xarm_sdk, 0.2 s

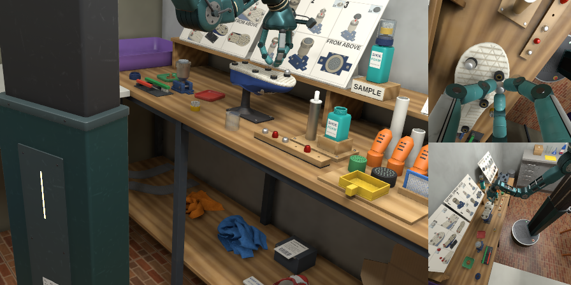R 594 -123 212, 0 0 -100, -92 39 0, 14, tips 0 -14 152, 14 8 153, -13 8 152. Base. Camera -696 -640 504, 81 44 -38, 50 -86 6
arm.set_servo_cartesian([594.1, -122.8, 212.4, 179.9, 0.1, -113.2])
arm.set_gripper_position(79)
arm.move_thumb(0.0, -14.4, 151.8)
arm.move_index(13.5, 7.8, 152.6)
arm.move_middle(-13.4, 7.7, 151.8)
base.move(0.0, 0.0, 0.0)

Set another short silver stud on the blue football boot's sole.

arm.set_servo_cartesian([594.8, -123.2, 212.9, 180.1, 0.4, -113.5])
arm.set_gripper_position(0)
arm.move_thumb(0.0, -10.4, 149.9)
arm.move_index(7.8, 4.9, 150.3)
arm.move_middle(-7.4, 2.8, 148.8)
base.move(-0.1, 0.0, 0.0)
